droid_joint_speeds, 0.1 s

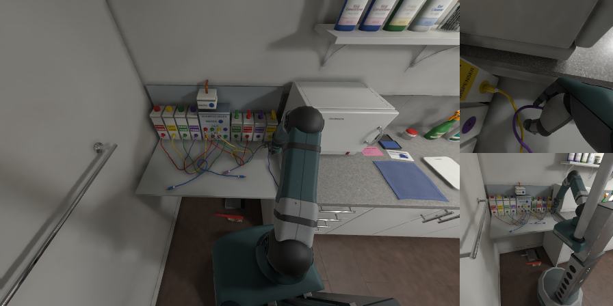R joints 22 50 95 16 108, 648 -204 905, 63 37 -69, -31 -69 -65, 19, tips 15 24 124, 15 71 125, 6 44 74. Torso joints 712. Base. Head -10 49. Camera 17 160 1660, 64 -11 -76, -17 -99 0

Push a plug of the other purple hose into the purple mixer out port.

[0.04, -0.17, 0.31, -0.37, -0.42, 0.81, 0.000, 0.000, 0.000, 0.000, 0.000, 0.000, 0.000, 0.000, 0.000, 0.000, 0.000, 0.000, 0.00, 0.00, 0.00]
